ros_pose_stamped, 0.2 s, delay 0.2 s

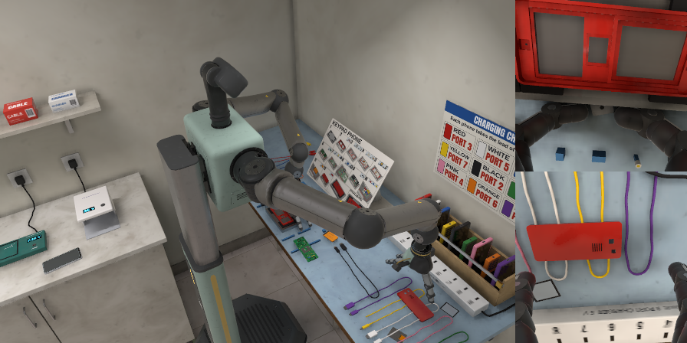R 455 -523 927, 0 1 -100, 0 100 1, 126, tips 0 -76 145, 23 103 129, 0 74 147, -23 103 129. L 318 49 850, -8 -1 -100, 0 100 -1, 22, tips 0 21 129, 23 -103 129, 0 -19 131, -23 -103 129. Base. Camera -286 -1141 2066, 29 75 -59, 90 -43 -10
right_pose: {position: {x: 0.4547, y: -0.5234, z: 0.9266}, orientation: {x: 0.001, y: -1.000, z: -0.006, w: 0.001}}
right_gripper: {position: 0.1261}
right_thumb: {thumb_x: 0.0000, thumb_y: -0.0755, thumb_z: 0.1450}
right_index: {index_x: 0.0230, index_y: 0.1028, index_z: 0.1291}
right_middle: {middle_x: 0.0000, middle_y: 0.0737, middle_z: 0.1467}
right_ring: {ring_x: -0.0230, ring_y: 0.1028, ring_z: 0.1291}
left_pose: {position: {x: 0.3184, y: 0.0485, z: 0.8504}, orientation: {x: 0.000, y: -0.999, z: 0.004, w: 0.039}}
left_gripper: {position: 0.0222}
left_thumb: {thumb_x: 0.0000, thumb_y: 0.0208, thumb_z: 0.1288}
left_index: {index_x: 0.0230, index_y: -0.1029, index_z: 0.1289}
left_middle: {middle_x: 0.0000, middle_y: -0.0190, middle_z: 0.1305}
left_ring: {ring_x: -0.0230, ring_y: -0.1026, ring_z: 0.1291}
base: {forward: 0.0000, left: 0.0000, turn_left: 0.000}

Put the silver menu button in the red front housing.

right_pose: {position: {x: 0.4550, y: -0.5232, z: 0.9266}, orientation: {x: 0.001, y: -1.000, z: -0.007, w: 0.001}}
right_thumb: {thumb_x: 0.0000, thumb_y: -0.0753, thumb_z: 0.1451}
right_index: {index_x: 0.0230, index_y: 0.1022, index_z: 0.1295}
right_middle: {middle_x: 0.0000, middle_y: 0.0736, middle_z: 0.1468}
right_ring: {ring_x: -0.0230, ring_y: 0.1022, ring_z: 0.1295}
left_pose: {position: {x: 0.3184, y: 0.0487, z: 0.8486}, orientation: {x: 0.001, y: -0.999, z: 0.003, w: 0.039}}
left_gripper: {position: 0.0123}
left_thumb: {thumb_x: 0.0000, thumb_y: 0.0169, thumb_z: 0.1282}
left_index: {index_x: 0.0230, index_y: -0.1029, index_z: 0.1292}
left_middle: {middle_x: 0.0000, middle_y: -0.0140, middle_z: 0.1305}
left_ring: {ring_x: -0.0230, ring_y: -0.1015, ring_z: 0.1297}
base: {forward: 0.0001, left: 0.0002, turn_left: 0.000}
